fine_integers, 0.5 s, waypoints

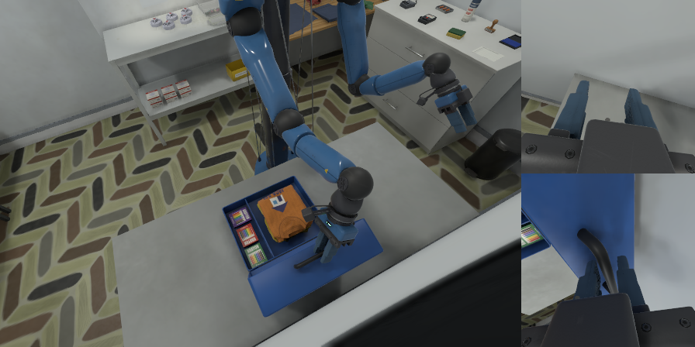R 763 -352 1163, 28 -45 -85, 94 -4 34, 23. L 651 299 1198, 82 8 -57, 10 -100 0, 46. Base. Camera 862 -534 1823, -52 20 -83, 46 88 -8
76327,-35157,116349,19332,17143,-1221,2350,65135,29906,119821,-27455,-1318,-14300,4588,0,0,0

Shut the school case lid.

76308,-35150,116398,19323,17100,-1139,966,65150,29893,119799,-27460,-1319,-14296,4588,0,1,0
